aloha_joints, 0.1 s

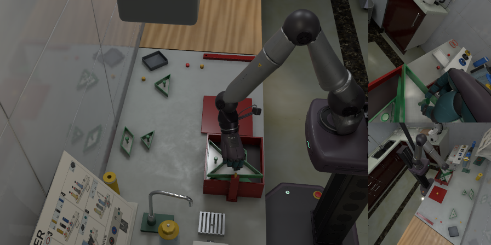R joints -5 36 2 112 -133 -52 42, 400 147 141, 0 0 -100, -32 95 0, 3, tips 16 34 124, 16 59 125, 7 45 62, -11 43 56, -22 42 51. Torso joints 746. Base. Camera 482 1001 1363, 7 -64 -76, -99 -11 0
[-0.087, 0.624, 0.027, 1.957, -2.320, -0.906, 0.724, 0.03, 0.016, 0.034, 0.124, 0.016, 0.059, 0.125, 0.007, 0.045, 0.062, -0.011, 0.043, 0.056, -0.022, 0.042, 0.051, 0.746, 0.000, 0.000, 0.000]

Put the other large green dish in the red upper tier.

[-0.082, 0.625, 0.026, 1.963, -2.305, -0.894, 0.728, 0.00, 0.017, 0.042, 0.122, 0.018, 0.051, 0.123, 0.007, 0.045, 0.062, -0.011, 0.044, 0.055, -0.022, 0.041, 0.051, 0.746, 0.000, 0.000, 0.000]
